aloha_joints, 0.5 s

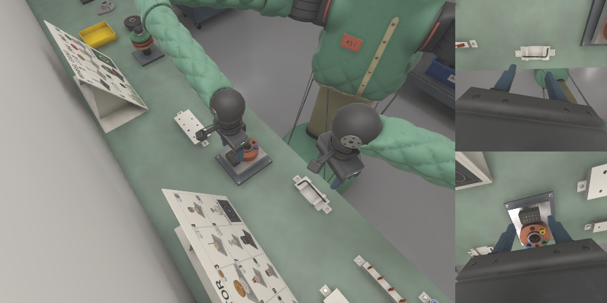R joints 114 54 -115 123 -82 78 -91, 643 -230 105, 0 0 -100, -40 -92 0, 66. L joints 89 37 -77 120 -85 101 -135, 625 54 177, 0 0 -100, -62 -78 0, 60. Torso joints 603. Base. Camera 1000 23 809, -42 -32 -85, -51 86 -7
[1.554, 0.646, -1.348, 2.103, -1.487, 1.755, -2.351, 0.54, 1.992, 0.935, -2.015, 2.148, -1.426, 1.353, -1.584, 0.60, 0.603, 0.000, 0.000, 0.000]

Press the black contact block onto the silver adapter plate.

[1.553, 0.645, -1.349, 2.101, -1.487, 1.755, -2.352, 0.54, 2.107, 1.043, -1.975, 2.299, -1.339, 1.446, -1.540, 0.69, 0.603, 0.000, 0.000, 0.000]
